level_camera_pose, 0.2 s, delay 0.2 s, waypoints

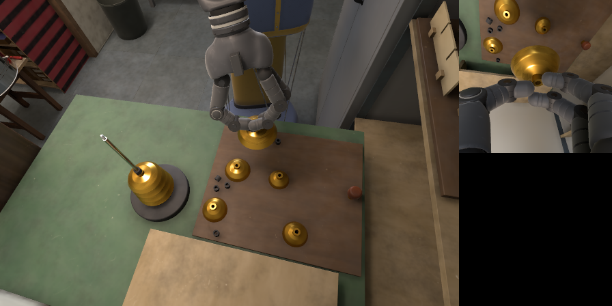R 7 411 273, 17 89 -43, 99 -16 5, 0, tips 0 -13 159, 15 18 161, -15 0 156. Base. Camera 1624, -9 88 47, 99 10 0
R502603318517589457599484505000t500500500i500500500m500500500 B500500500

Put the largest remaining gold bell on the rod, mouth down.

R469587314518589458598484508000t500512492i500483493m500498499
